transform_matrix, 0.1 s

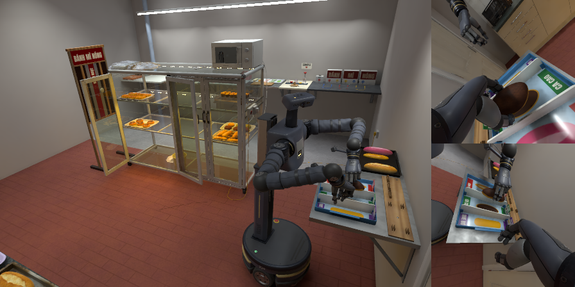R 432 -403 186, 0 0 -100, 38 93 0, 24, tips 15 27 124, 24 66 126, 7 66 125, -10 40 65, -21 39 59. L 439 -110 107, 15 -8 -99, -12 99 -10, 49, tips 17 -14 125, 21 -79 126, 4 -79 126, -10 -40 66, -21 -39 60. Base. Camera 564 -1518 959, -53 73 -42, 82 57 -5
right matrix: -0.926 0.379 -0.001 0.432 0.379 0.926 0.004 -0.403 0.003 0.004 -1.000 0.186; gripper: 0.024; thumb: 0.015 0.027 0.124; index: 0.024 0.066 0.126; middle: 0.007 0.066 0.125; ring: -0.010 0.040 0.065; little: -0.021 0.039 0.059
left matrix: -0.982 -0.119 0.147 0.439 -0.132 0.988 -0.082 -0.110 -0.135 -0.100 -0.986 0.107; gripper: 0.049; thumb: 0.017 -0.014 0.125; index: 0.021 -0.079 0.126; middle: 0.004 -0.079 0.126; ring: -0.010 -0.040 0.066; little: -0.021 -0.039 0.060
base: 0.000 0.000 0.000

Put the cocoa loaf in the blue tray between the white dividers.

right matrix: -0.926 0.379 -0.001 0.433 0.379 0.926 0.005 -0.402 0.002 0.004 -1.000 0.186; gripper: 0.023; thumb: 0.015 0.028 0.124
left matrix: -0.981 -0.120 0.151 0.441 -0.134 0.987 -0.086 -0.128 -0.139 -0.105 -0.985 0.091; gripper: 0.046; thumb: 0.017 -0.017 0.124; index: 0.021 -0.077 0.126; middle: 0.004 -0.077 0.125; ring: -0.010 -0.039 0.066
